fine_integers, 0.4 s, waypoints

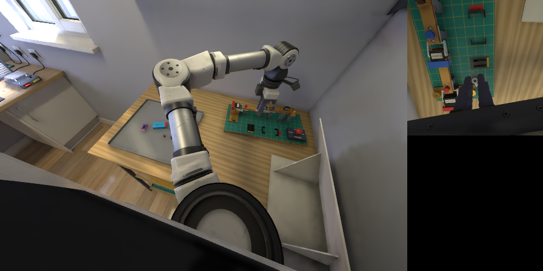R 756 -75 147, -1 0 -100, -97 -23 1, 11. Base. Head 18 54. Camera 239 23 572, 56 18 -81, 31 -95 0
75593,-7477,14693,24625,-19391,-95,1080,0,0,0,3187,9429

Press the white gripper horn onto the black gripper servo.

81799,-17331,16624,23625,-20726,7,0,-32,5,0,3084,9437
